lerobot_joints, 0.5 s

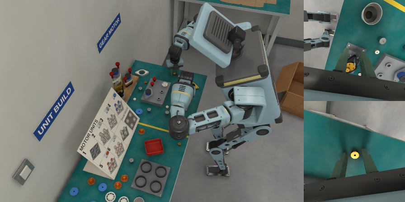R joints 100 56 -91 118 75 -82 -44, 428 -252 16, 0 0 -100, -95 -31 0, 35. L joints 113 30 -85 130 89 -94 7, 344 88 135, 0 0 -100, 100 -4 0, 27. Torso joints 406. Base. Camera 364 1059 1395, 11 -60 -79, -99 -13 -4
{"right_j1.pos": 100.0, "right_j2.pos": 55.6, "right_j3.pos": -90.9, "right_j4.pos": 118.0, "right_j5.pos": 74.7, "right_j6.pos": -81.9, "right_j7.pos": -44.4, "right_grip.pos": 31, "left_j1.pos": 113.1, "left_j2.pos": 30.4, "left_j3.pos": -85.5, "left_j4.pos": 130.2, "left_j5.pos": 89.3, "left_j6.pos": -94.0, "left_j7.pos": 7.4, "left_grip.pos": 24, "t1.pos": 406.3, "forward.pos": 0.0, "left.pos": 0.0, "turn_left.pos": 0.0}

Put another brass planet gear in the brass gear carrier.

{"right_j1.pos": 100.0, "right_j2.pos": 55.6, "right_j3.pos": -90.9, "right_j4.pos": 117.9, "right_j5.pos": 74.7, "right_j6.pos": -81.8, "right_j7.pos": -44.4, "right_grip.pos": 31, "left_j1.pos": 110.0, "left_j2.pos": 58.8, "left_j3.pos": -86.5, "left_j4.pos": 137.4, "left_j5.pos": 86.3, "left_j6.pos": -91.2, "left_j7.pos": 35.3, "left_grip.pos": 27, "t1.pos": 407.0, "forward.pos": 0.0, "left.pos": 0.1, "turn_left.pos": 0.0}
